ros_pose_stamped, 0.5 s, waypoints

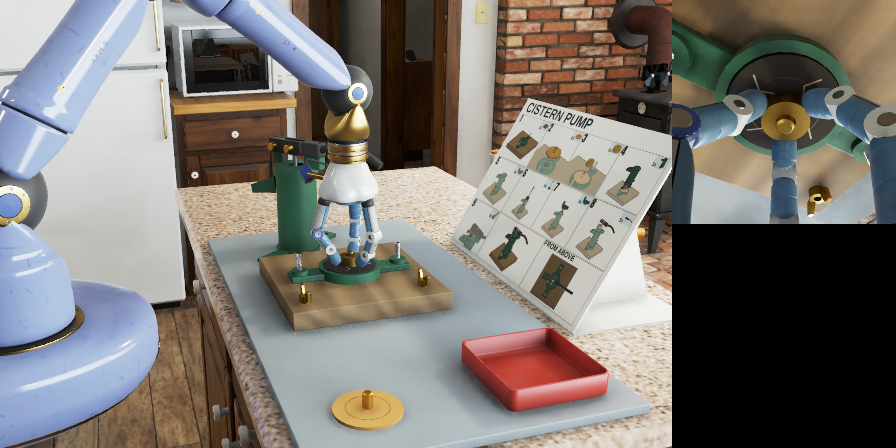R 530 107 982, 0 0 -100, 100 0 0, 27, tips 0 -21 147, 19 11 147, -19 11 147. Base. Camera 193 -940 1377, 28 91 -30, 96 -29 -2
pose: {position: {x: 0.5302, y: 0.1069, z: 0.9816}, orientation: {x: 0.709, y: 0.706, z: 0.000, w: 0.002}}
gripper: {position: 0.0273}
thumb: {thumb_x: 0.0000, thumb_y: -0.0212, thumb_z: 0.1470}
index: {index_x: 0.0190, index_y: 0.0110, index_z: 0.1471}
middle: {middle_x: -0.0188, middle_y: 0.0111, middle_z: 0.1472}
base: {forward: 0.0000, left: 0.0000, turn_left: 0.000}

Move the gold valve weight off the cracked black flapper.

pose: {position: {x: 0.5299, y: 0.1070, z: 0.9963}, orientation: {x: 0.712, y: 0.702, z: -0.001, w: 0.001}}
gripper: {position: 0.0107}
thumb: {thumb_x: 0.0000, thumb_y: -0.0132, thumb_z: 0.1430}
index: {index_x: 0.0097, index_y: 0.0054, index_z: 0.1421}
middle: {middle_x: -0.0088, middle_y: 0.0051, middle_z: 0.1412}
base: {forward: 0.0005, left: 0.0002, turn_left: 0.000}
